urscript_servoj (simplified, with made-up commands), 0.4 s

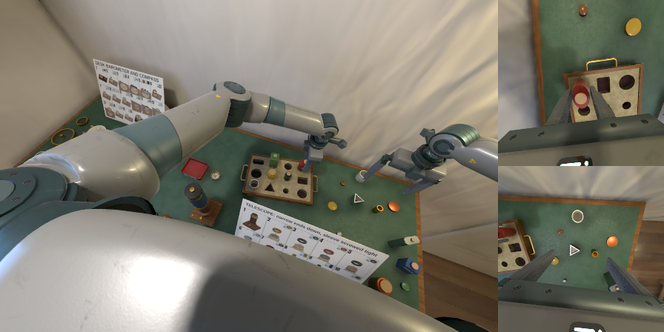R joints 71 57 -92 104 -105 75 -123, 556 -361 178, 0 0 -100, -14 -99 0, 128. L joints 69 0 -104 64 75 -69 -10, 609 -78 69, 0 0 -100, -99 -17 0, 45. Torso joints 884. Base. Camera 119 19 812, 46 17 -87, 34 -94 0
right: servoj([1.2353, 1.0005, -1.5999, 1.8167, -1.8307, 1.3119, -2.1459])
right: rq_move(0)
left: servoj([1.2006, -0.0064, -1.8080, 1.1198, 1.3174, -1.2088, -0.1806])
left: rq_move(165)
set_torso([0.884])
set_base([0.000, 0.000, 0.0000])

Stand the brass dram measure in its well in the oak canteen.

right: servoj([1.2336, 0.9997, -1.6006, 1.8156, -1.8322, 1.3100, -2.1457])
left: servoj([1.2682, 0.0232, -1.8005, 1.2164, 1.3531, -1.2506, -0.1343])
set_torso([0.885])
set_base([0.000, 0.000, 0.0003])
